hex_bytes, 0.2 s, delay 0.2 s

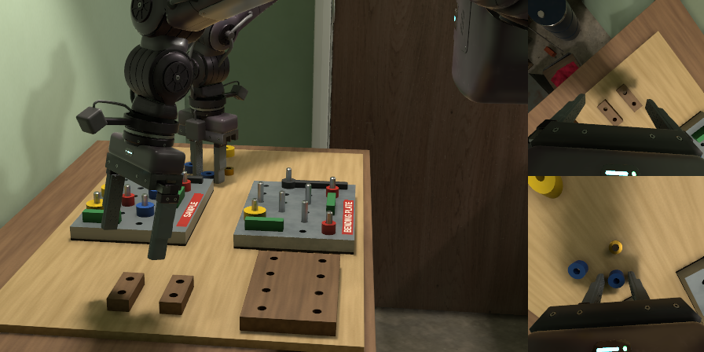R -105 496 1444, 0 100 1, 80 1 -59, 43. L -166 403 936, -18 97 -15, -62 0 79, 110. Base. Camera 523, 0 33 94, 100 0 0

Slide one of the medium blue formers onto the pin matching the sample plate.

803800804800800800F2A800800800800800800000800800800
